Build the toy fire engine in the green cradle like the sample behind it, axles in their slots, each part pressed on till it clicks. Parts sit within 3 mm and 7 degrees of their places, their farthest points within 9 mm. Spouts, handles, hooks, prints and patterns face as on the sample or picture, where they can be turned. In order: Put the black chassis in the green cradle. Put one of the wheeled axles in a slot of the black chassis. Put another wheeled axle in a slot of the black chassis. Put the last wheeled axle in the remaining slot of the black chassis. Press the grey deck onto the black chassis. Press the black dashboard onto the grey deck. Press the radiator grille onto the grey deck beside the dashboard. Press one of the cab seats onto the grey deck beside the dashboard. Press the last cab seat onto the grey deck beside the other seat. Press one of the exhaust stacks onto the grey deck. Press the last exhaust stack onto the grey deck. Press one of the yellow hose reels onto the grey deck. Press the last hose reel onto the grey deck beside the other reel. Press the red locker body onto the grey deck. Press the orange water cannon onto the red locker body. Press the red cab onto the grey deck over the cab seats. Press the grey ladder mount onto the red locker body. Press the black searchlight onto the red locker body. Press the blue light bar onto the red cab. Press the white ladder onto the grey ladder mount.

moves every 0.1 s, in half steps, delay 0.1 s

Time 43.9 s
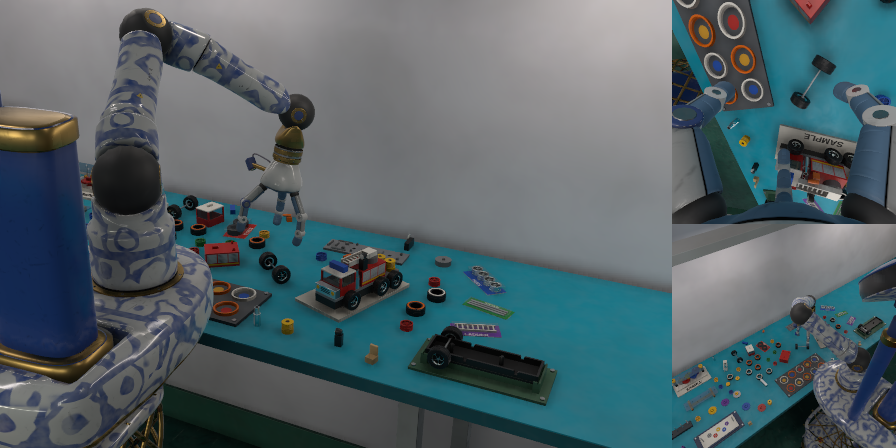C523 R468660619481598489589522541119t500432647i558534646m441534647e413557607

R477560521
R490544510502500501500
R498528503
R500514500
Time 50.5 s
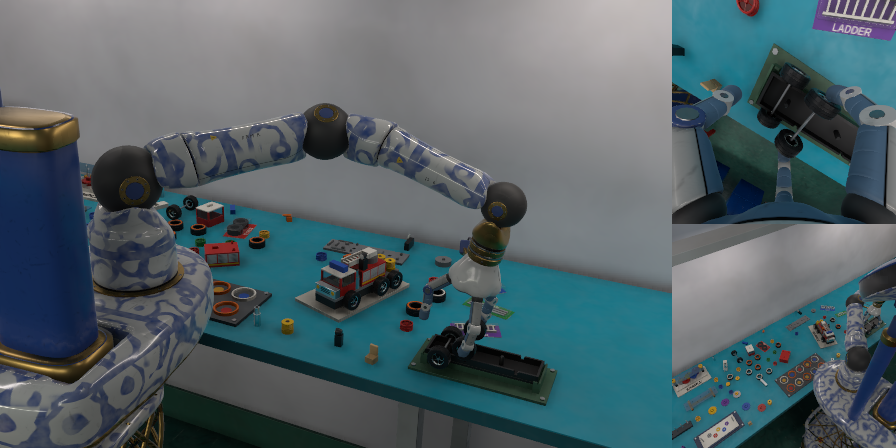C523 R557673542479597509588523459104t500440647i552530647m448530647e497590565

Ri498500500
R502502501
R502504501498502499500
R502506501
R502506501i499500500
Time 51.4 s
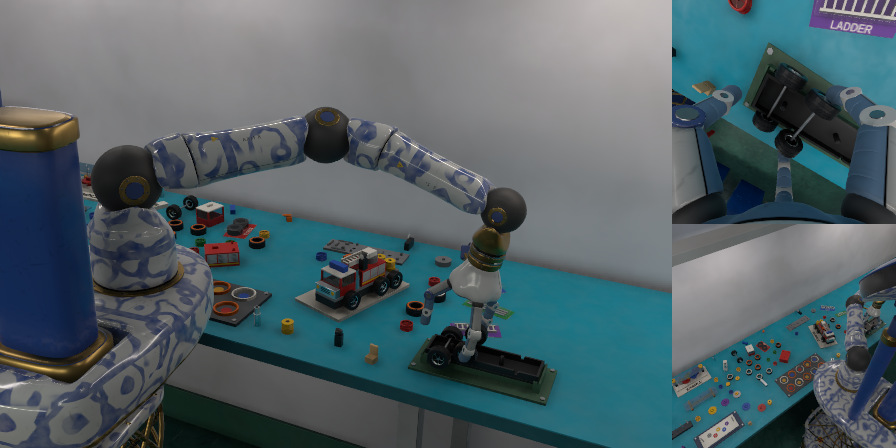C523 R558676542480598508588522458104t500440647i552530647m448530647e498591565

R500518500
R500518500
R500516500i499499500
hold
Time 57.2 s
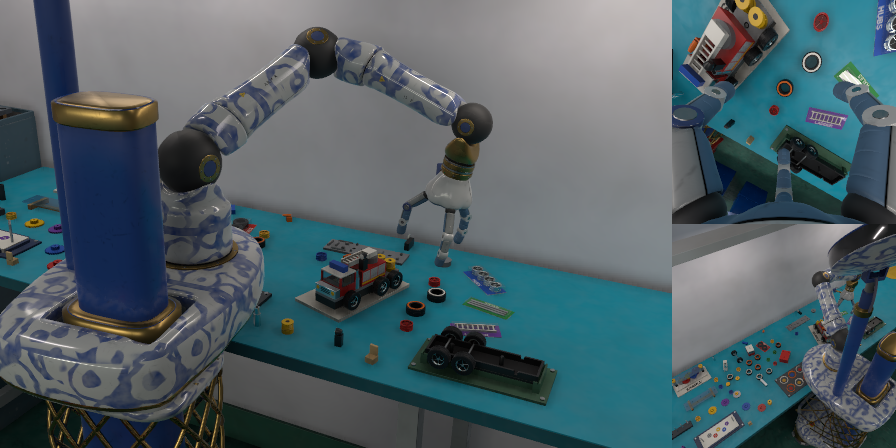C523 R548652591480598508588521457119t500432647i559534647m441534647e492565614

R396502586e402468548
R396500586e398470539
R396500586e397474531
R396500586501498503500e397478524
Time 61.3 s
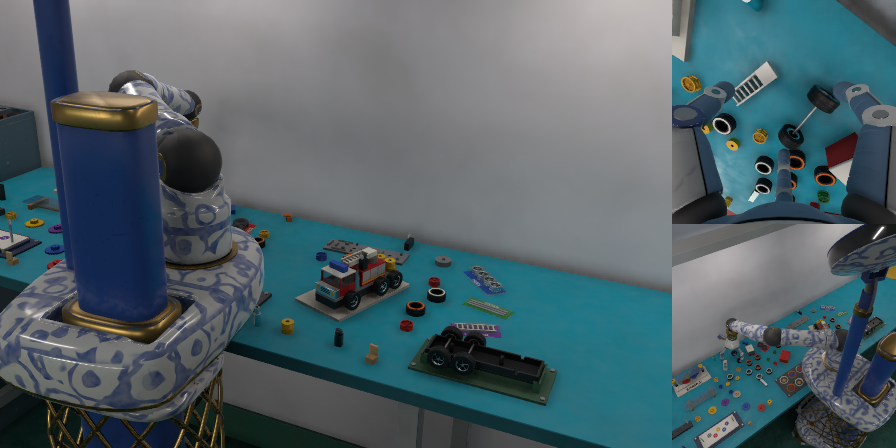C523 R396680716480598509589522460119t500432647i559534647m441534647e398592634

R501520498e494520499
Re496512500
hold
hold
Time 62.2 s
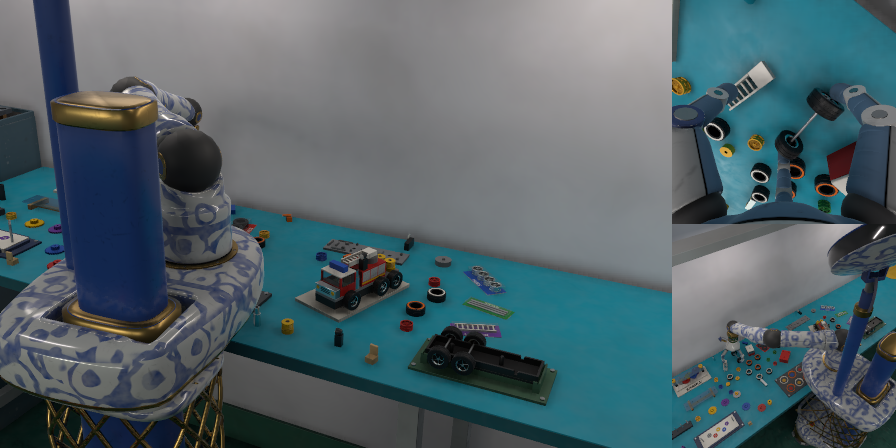C523 R397683716480598509589522460110t500437647i554531646m445531646e397595634

Ri498499500
Rt500502500i499500500m501500500
Ri494497501m506497501
Rt500506501i488493501m512493501
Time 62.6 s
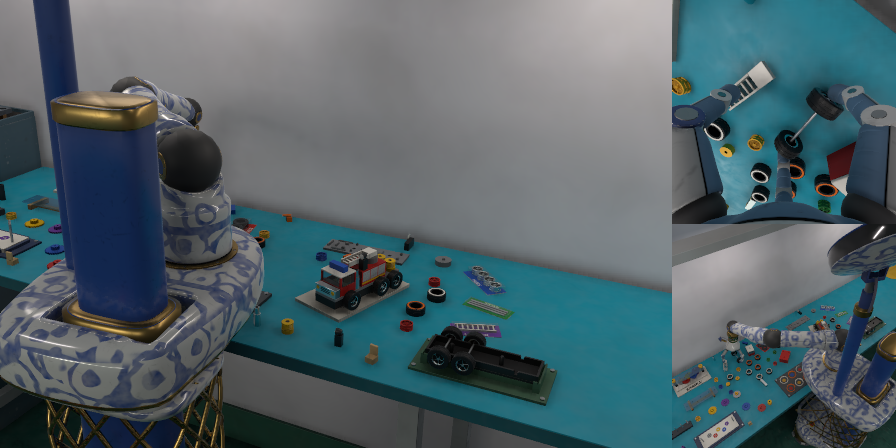C523 R397683716480598509589522460107t500439647i554531646m447530646e397595634

Rt500511501i481489500m519490500
Rt500511500i481490499m519491499
Rt500496499i500504499m499504499
Ri502506499
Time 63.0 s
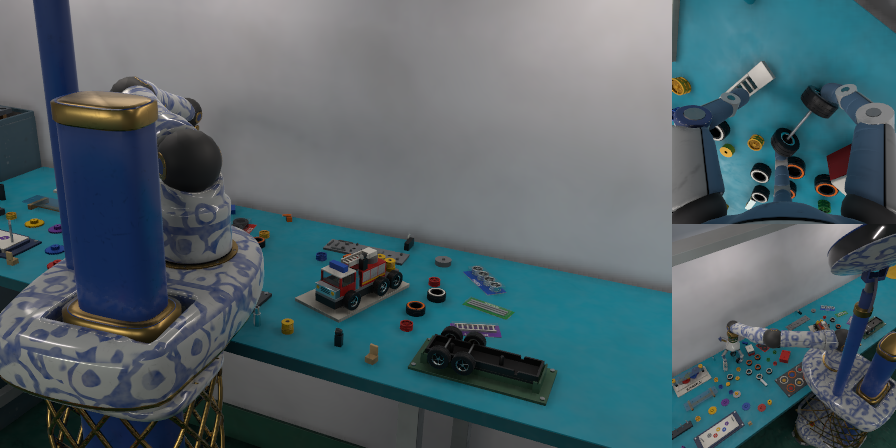C523 R397683716480598509589522460092t500449647i551524647m450524647e397595634

Ri503507499m497508499
Ri502505500m498506500
Ri500502500m500502500
Ri499500500m501499500
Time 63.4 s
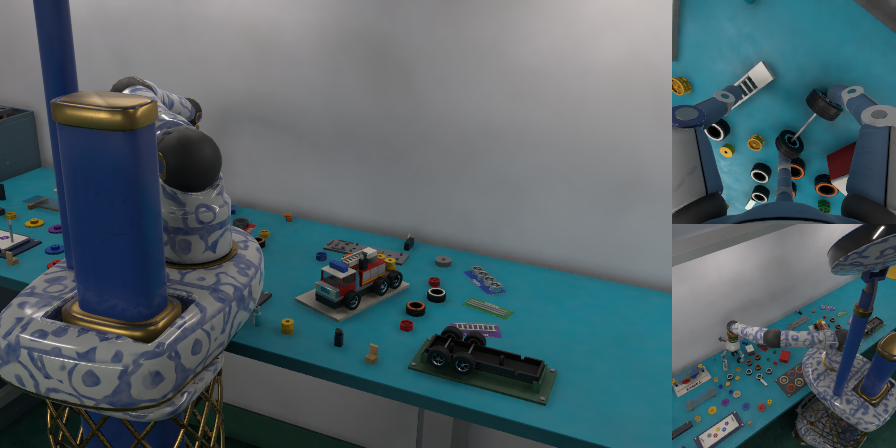C523 R397683716480598509589522460106t500440647i553531646m447532646e397595634

R500496500i499498500
R500484500m501498500
R503468499
R510444494i498499501m501499501
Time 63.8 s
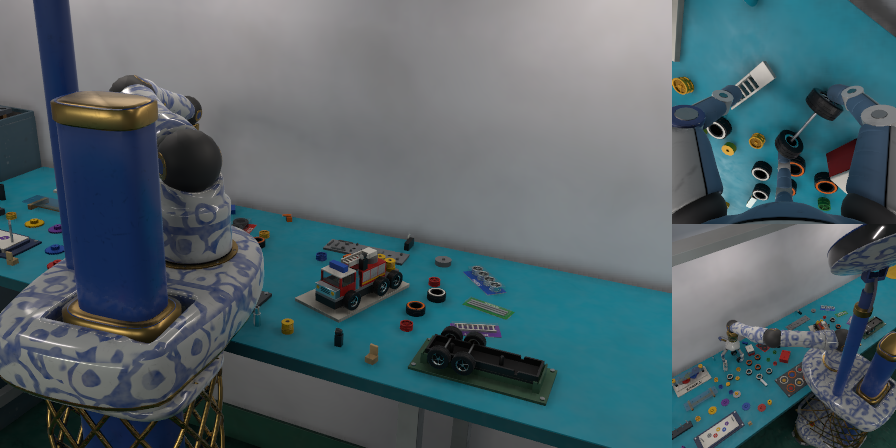C523 R397681716480598509589522460106t500440647i553530646m447531646e397594634

R519426488498500499500
R537412475m502499501
R556408463i498499500e492428473
R574414450m502499500e494428469
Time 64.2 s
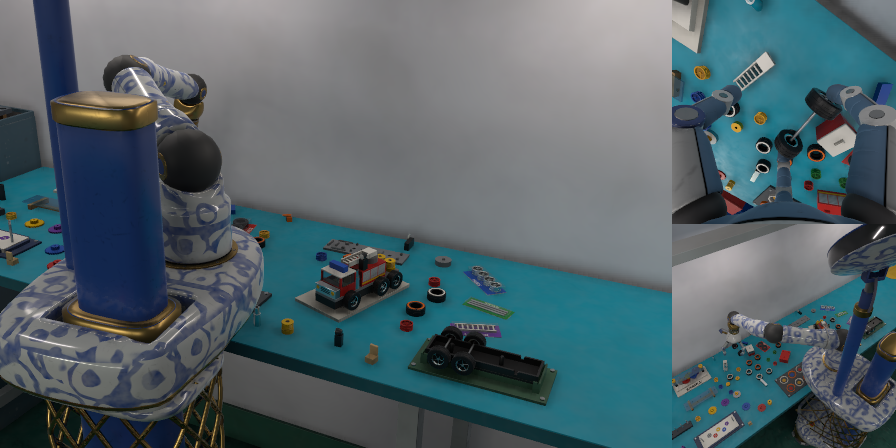C523 R402665712480598509589522460105t500440647i553530647m447530647e396583632

R586426441m502499500e502430471
R595444434i498500500e509438475
R601460431498500499500
R603478427
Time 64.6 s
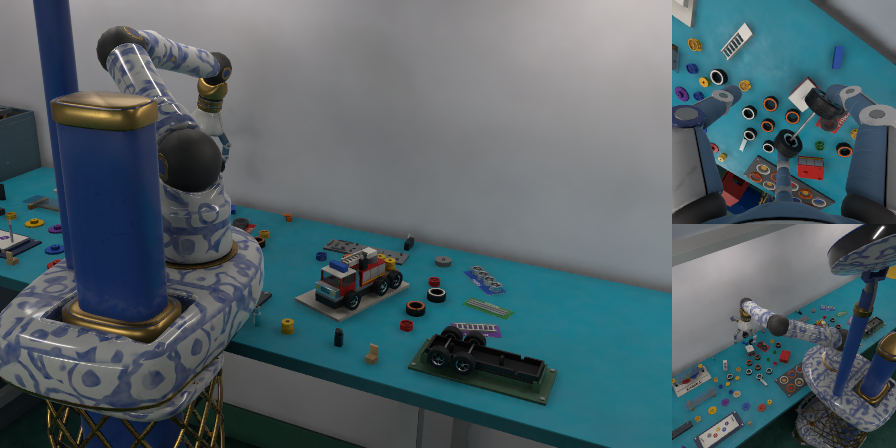C523 R420651700480598509589522460104t500440647i552530647m447530647e396569626

R605490424m502500500e526460491
R607498420498500499500i498500500e527470497
R605500420e532474500
R603502420e537476503
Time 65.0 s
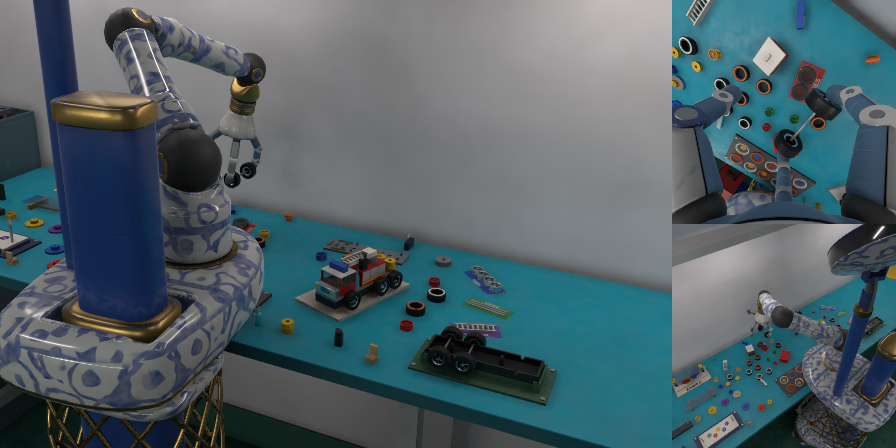C523 R442649684480598510589522460104t500440647i552530647m448530647e402559623

R603500420m502500499e543478506
R603500416498500499500e548480509
R601500415i498500500e552484509
R601500415m502500500e558486512
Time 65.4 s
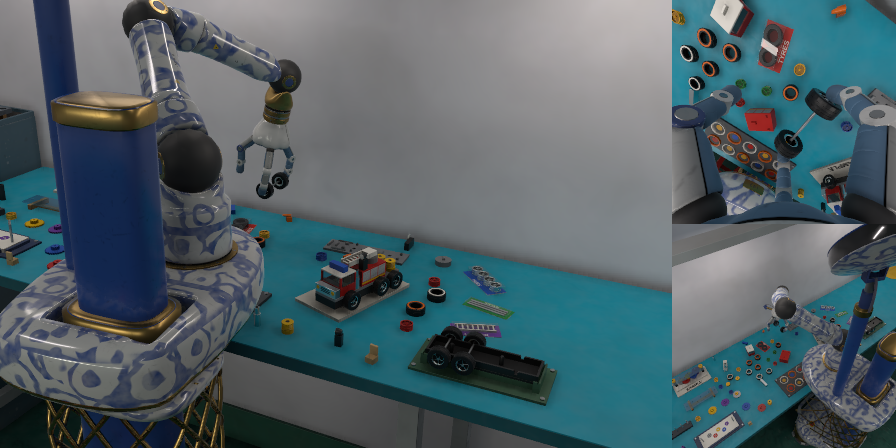C523 R463649667480597509589522460104t500440647i552530647m448530646e411554624

R599502414e562488512
R599500411e567490512
R596500412e572494511
R594500411i498500500e577496509
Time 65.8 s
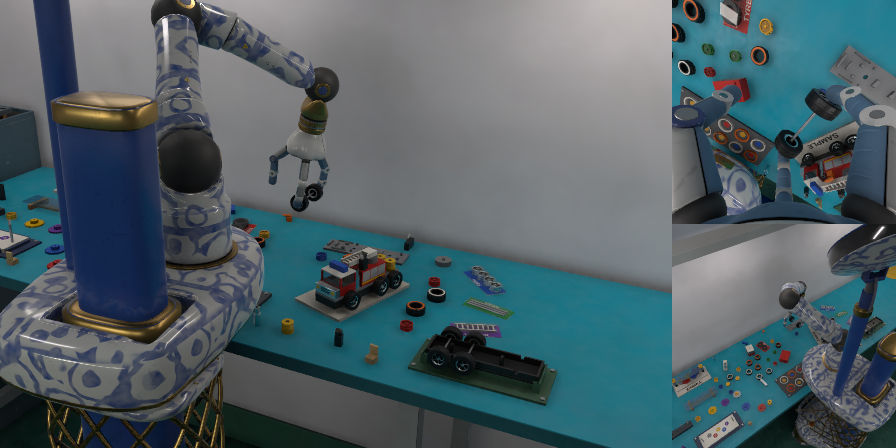C523 R484649648480598509589522460104t500440647i552530647m448530646e424551626

R592500410m502500501e580500509
R592500407e585504504
R592500407e588506499
R590500406501502498500e590508496
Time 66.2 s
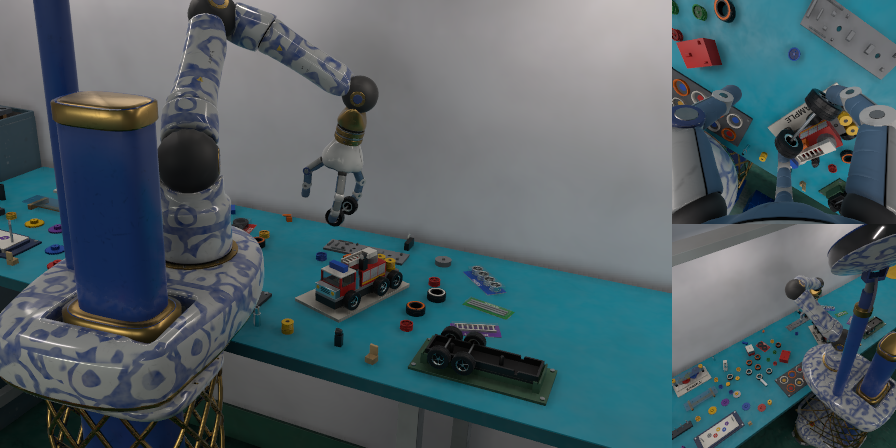C523 R503649629479597509589523460104t500440647i552530647m448530647e441551627

R589500403e593510490
R586500404498500499500e594514484
R586498404e595516478
R586498401i499500500e594518473
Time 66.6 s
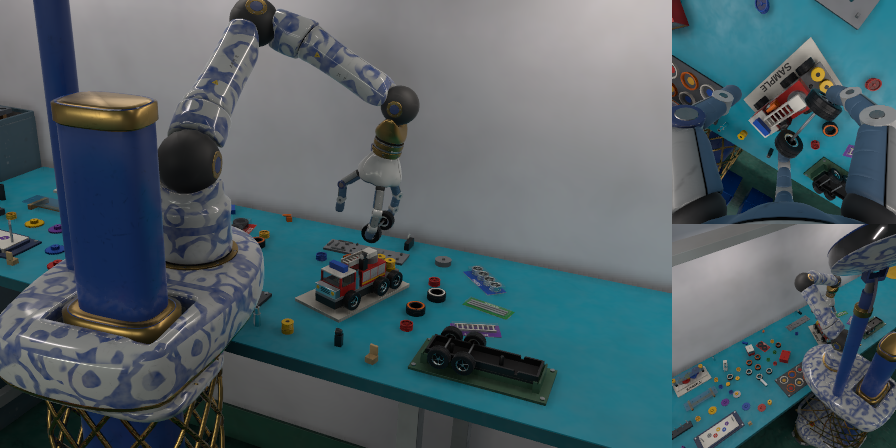C523 R521649609479597509588523459104t500440647i552530647m448530647e462553625

R583500402e593520465
R581500401e593524458
R581500399e589526452
R579500398e587528444
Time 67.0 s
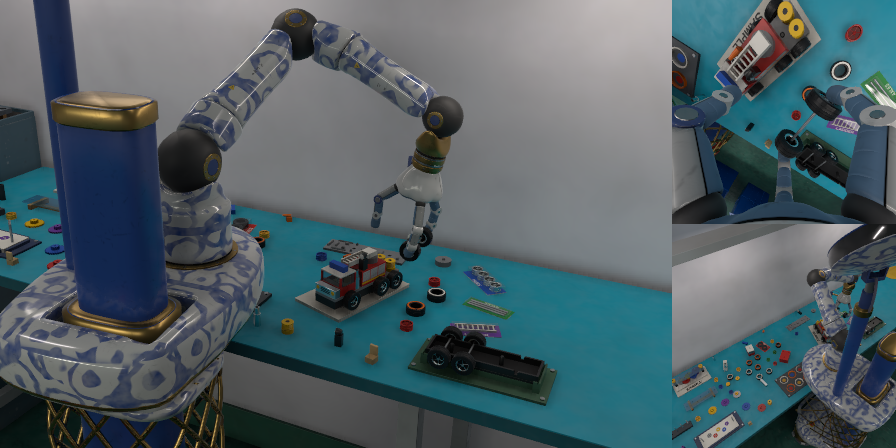C523 R539649588478597509588523459104t500440647i552530647m448530647e482557617

R577498397m502499500e581530438
R577498397e578532432
R577500397499502497500e576536423
R575506396
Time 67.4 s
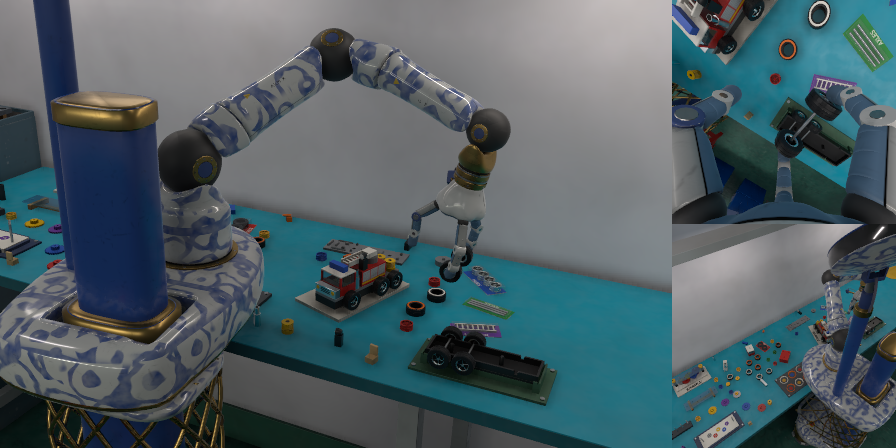C523 R555649566478597509588524459104t500440647i552530647m448530647e501564604

R571516395
R569532399
R565548406i499499500
R553562422
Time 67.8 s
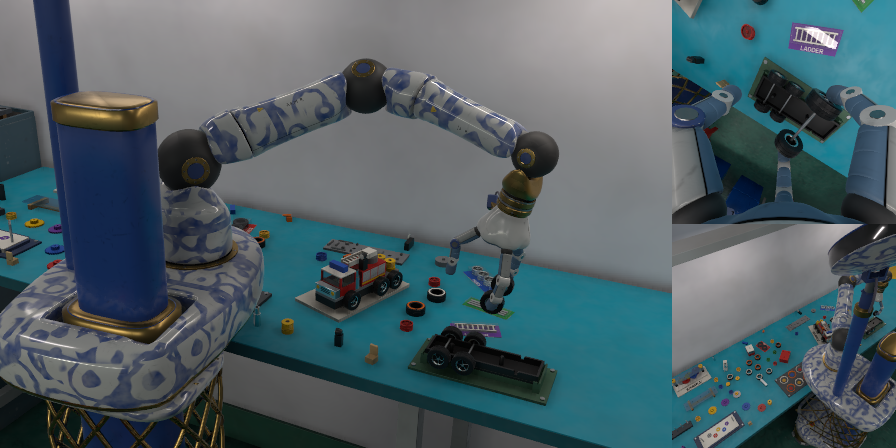C523 R570654545478597509588524459104t500440647i552530647m448530647e515574584

R541570440
R528568463499500497500e518560455
R515558481e512548479
R507542495m501500500
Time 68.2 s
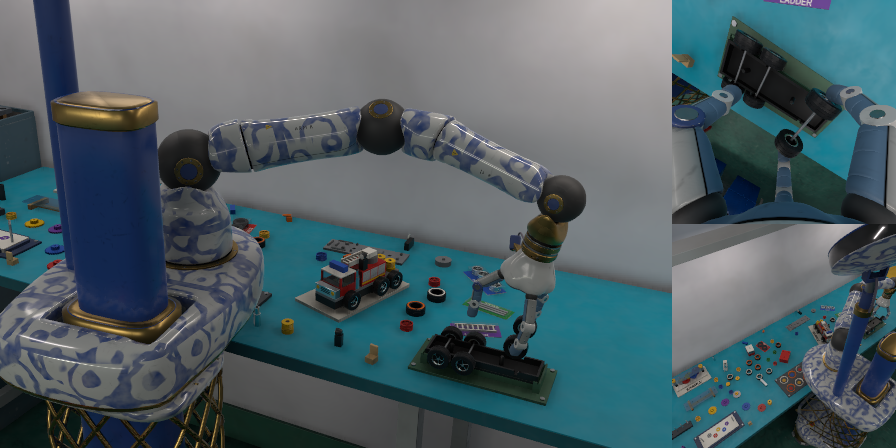C523 R577668533478597509588524459104t500440647i552530647m448530647e522588567

R503528499
R502514501
Ri498500500
hold
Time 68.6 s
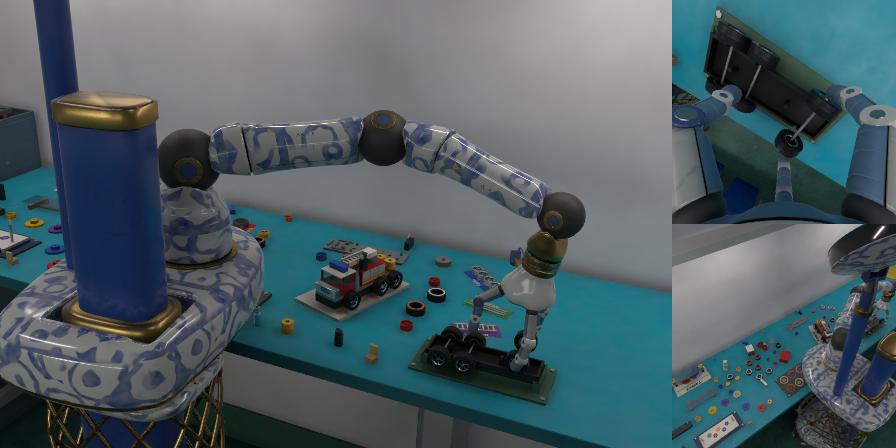C523 R578673533479597509588523459104t500440647i552530647m448530647e523592566

hold
R500502500497500501500
R500506500
R499508502497500501500
R499510502
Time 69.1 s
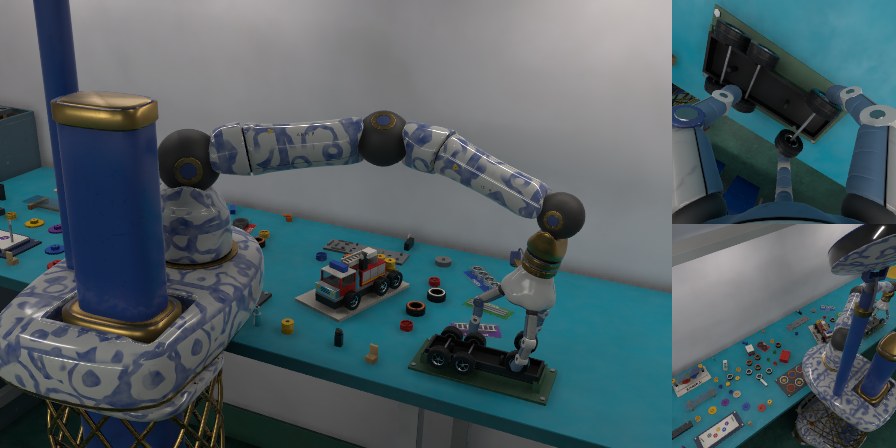C523 R578674533478597508588523458104t500440647i552530646m448530647e523593566

R500514500
R500516500m501500500
R500518500
R500518500
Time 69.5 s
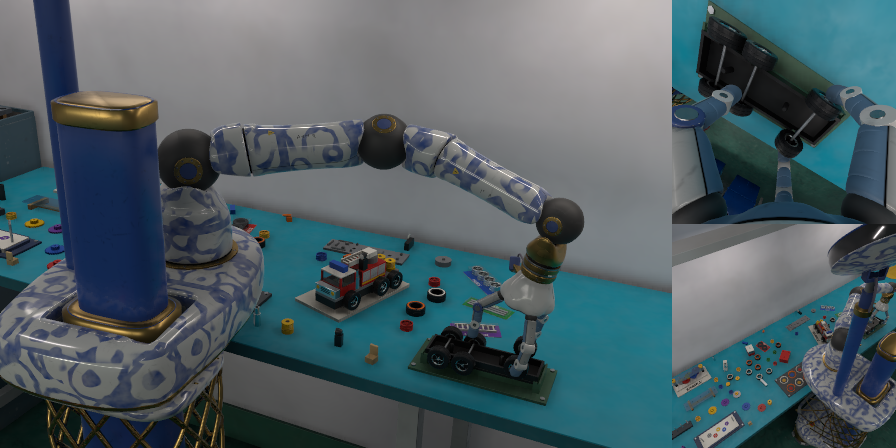C523 R578676533478597507588523458104t500440647i552530646m448530647e523594567

R500520500i499500501
R500518500
R500510500
R500504500
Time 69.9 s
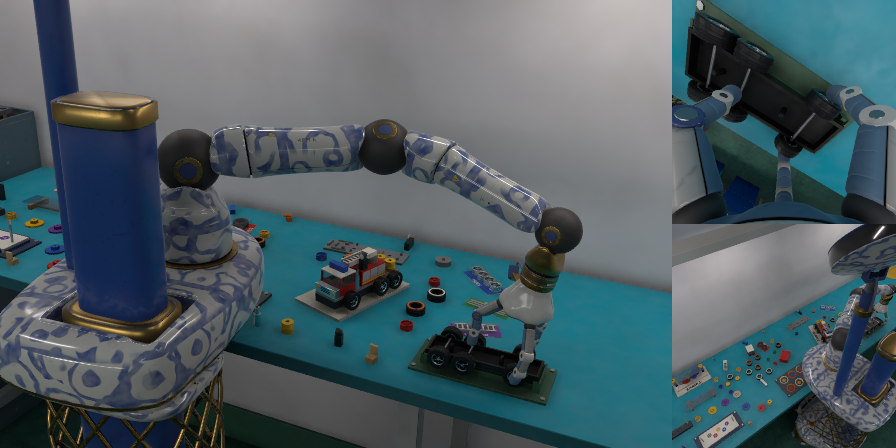C523 R578680533478597507588523458104t500440647i552530647m448530647e523597566

hold
hold
Ri498500500
Rt500497500i501502499m498502500
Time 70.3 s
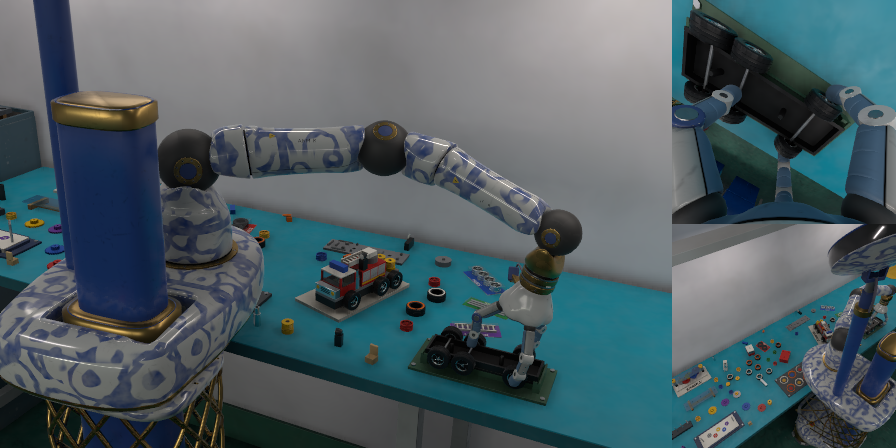C523 R578681533478597507588523458104t500440647i552530647m448530647e523597566

Rt500493500i506505499m493505500
Ri507505499m492506500
Ri506503500m495503500
Ri502500500
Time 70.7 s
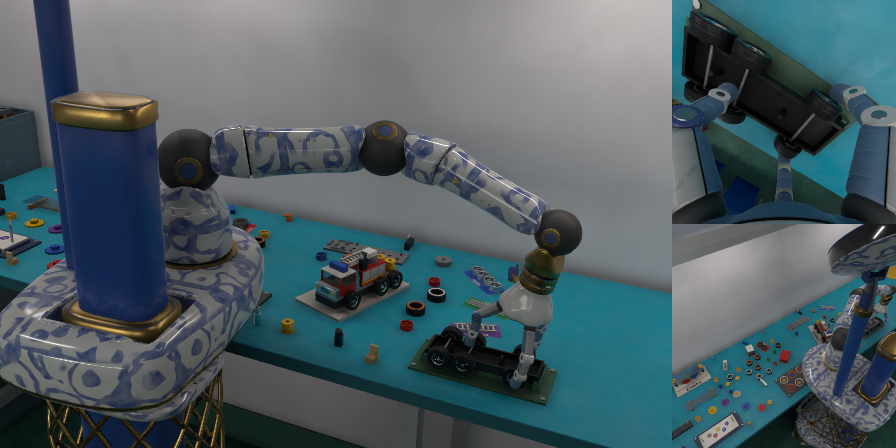C523 R578681533478597507588523458116t500434647i556534646m443534647e523597566

Rm500499500
hold
hold
hold
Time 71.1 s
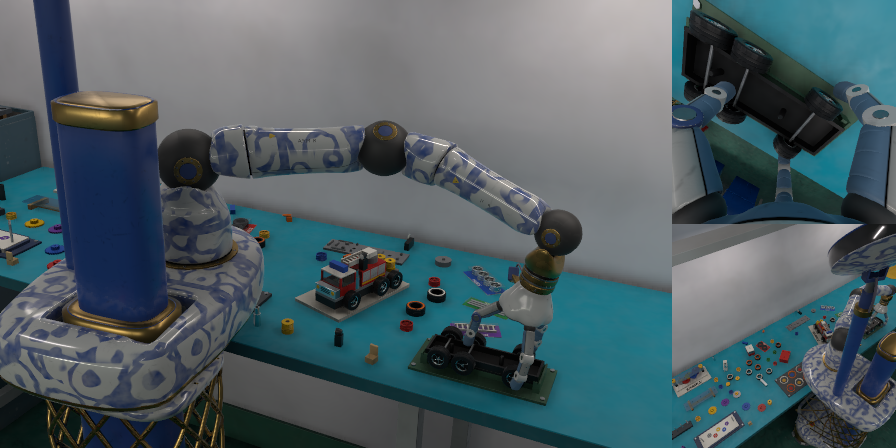C523 R578681533478597507588523458119t500433647i559534646m441534647e523597566

hold
hold
R500496500
R500486500
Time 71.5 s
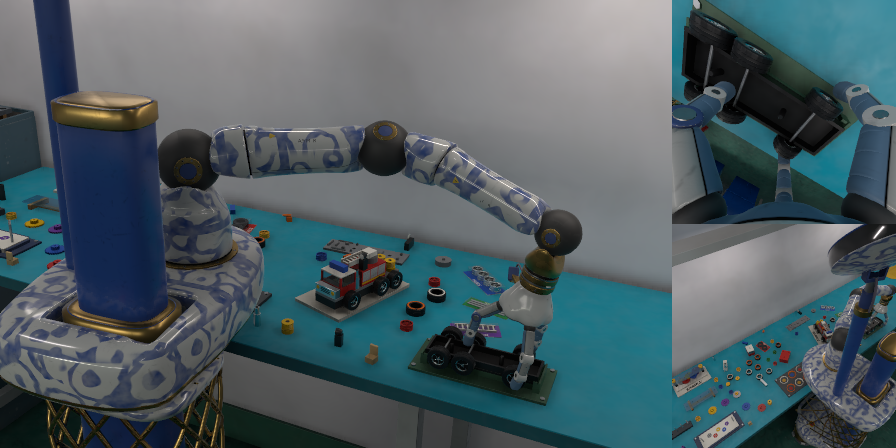C523 R578681533478597507588523458119t500433647i559534646m441534647e523597566

R500474500
R499456502
R497436505t500503500i497498500m502499500
R489420519t500508500i492496500m507496500
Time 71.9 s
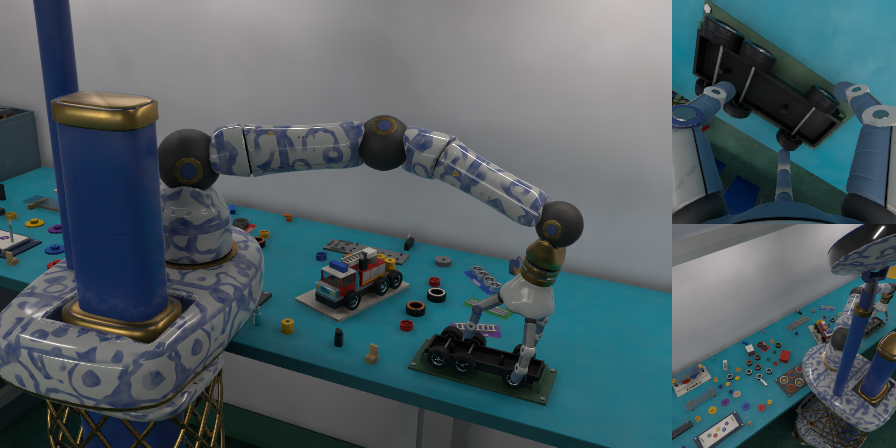C523 R578676533478597507588523458119t500433647i559534646m441534647e523594567

R479412541t500511500i489494500m510494500e482440552
R470420566500490500500t500509500i489494500m510494500e472438578
R462436587500478500500t500506500i489494500m510494500
R458458594498460499500t500504500i489494500m510494500
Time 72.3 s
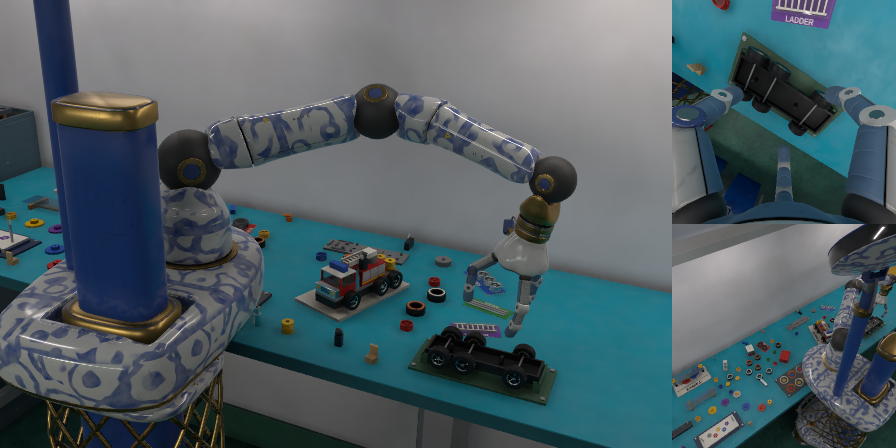C523 R574659541479598507589522460098t500443647i549529646m450529647e519581577

R457476595499446497500t500504500i489494497m510494499
R458490591499438497500t500506500i490494493m510494495
R461498586499436497500t500508500i490494489m510494491
R463500582499436497500t500510498i490494489m511494487e444472567
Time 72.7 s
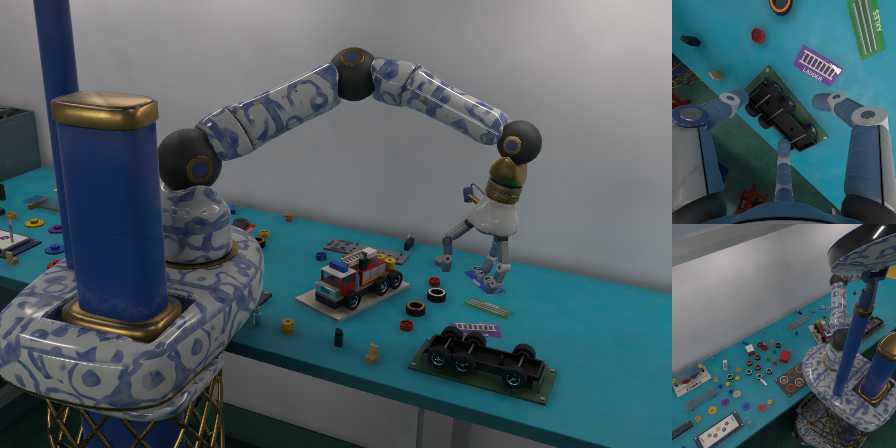C523 R566653560481598499598519494076t500448647i536521644m461522645e508570596

R464500581502436497500t500512492i490494492m510494490e441472559
R462500580502436497500t500512489i491494496m510494494e441470552
R463500578502438497500t500512488i492495499m510495498e441468543
R464500581504436498500t500511493i495497500m505497500e441468535
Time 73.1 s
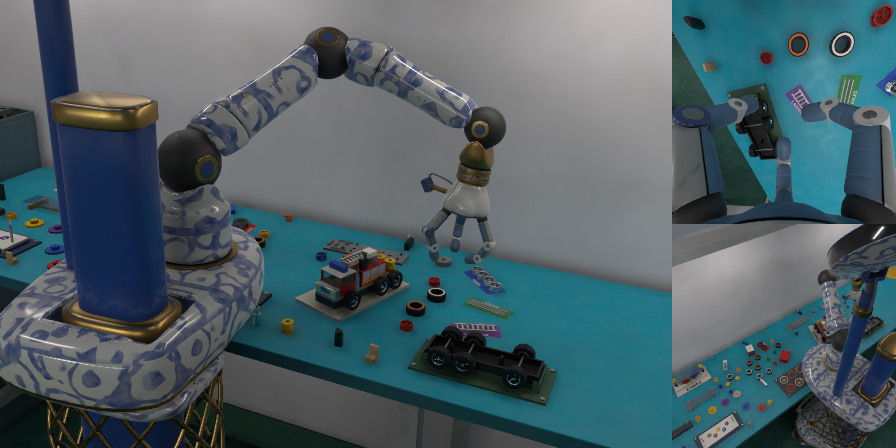C523 R558653576486599492591516539048t500462640i524514633m474515633e496563609

R464498581504436498500i496498500m504498500e442468529
R462498580504438498500t500506499m503498500e443470523
R463500578504438498500t500506500i498499500m503498500e446472518
R463500578504436498500t500504500i500499500m501500500e449474513
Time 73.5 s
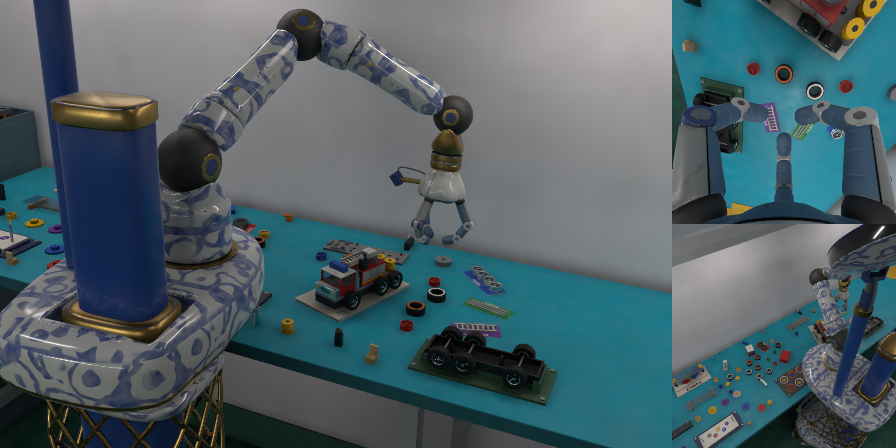C523 R550653593493599489564513576031t500473633i518511633m480511633e483556616

R463498578504436500500t500503498i497498498m503498498e454474508
R463498578504436500500t500501500i499500500m501500500
R464500576504438500500t500501499i498499499m502499499
R463500578504438500500t500504498i495497497m505497497
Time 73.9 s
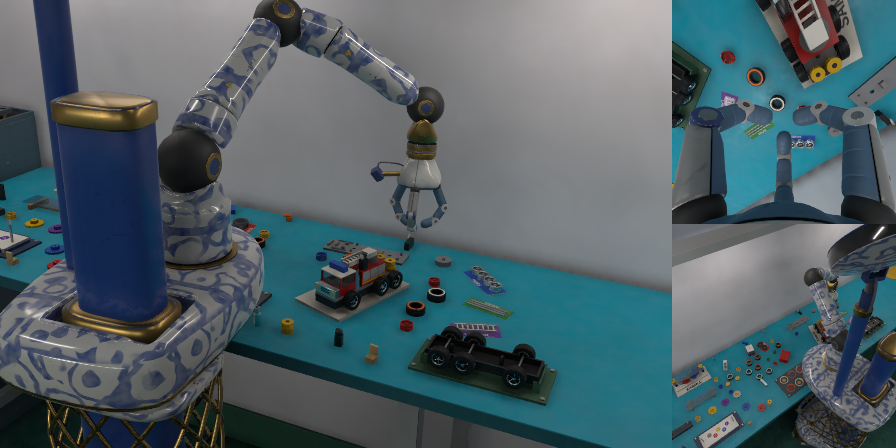C523 R543653609498599490522511597024t500478632i517509632m483510632e473551618

R463502578504438500500t500501500i499500500m501499500
R463506578506436501500t500503499i496498498m504498498e475490504
R466510577506436501500t500500502i503502502m497502502
R467516575505438503500
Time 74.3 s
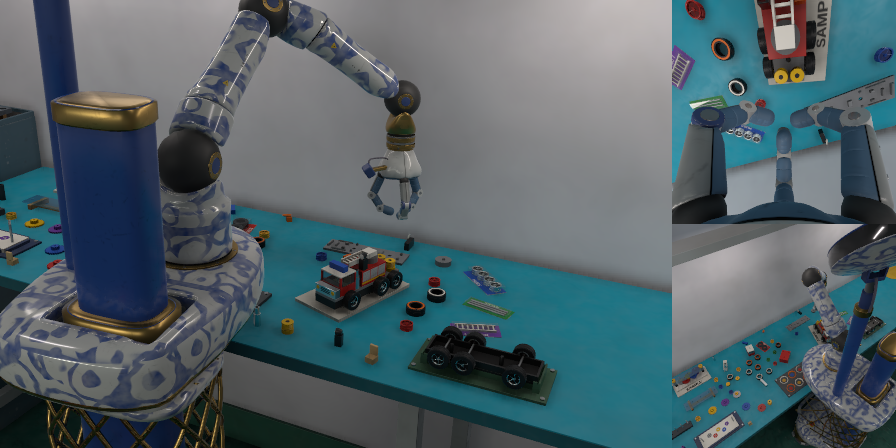C523 R535653626502600493476507597019t500480631i514508631m486508631e466547618

R465522574503438502500i504502502
R467530571503436502500
R467538571505436503500
R469550570504440505500
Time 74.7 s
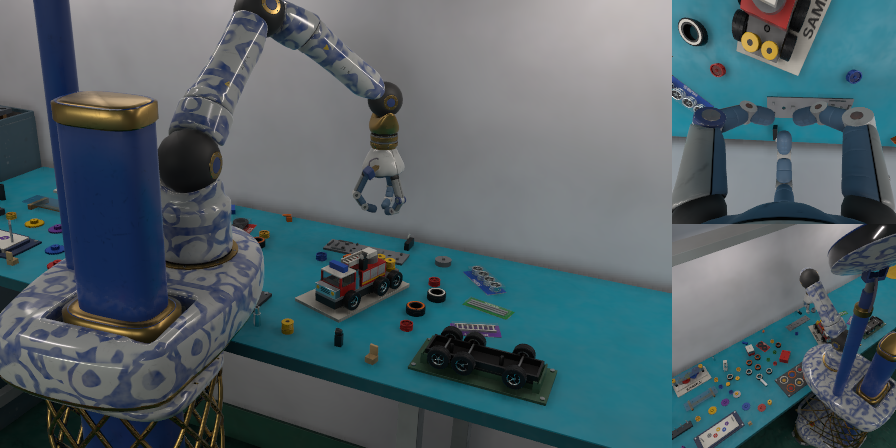C523 R528658642502600496435504576023t500480633i517510632m483510632e465548620

R470560568502444504500e509540528
R474570559503458502500
R480572544502474501500
R488564525502488501500
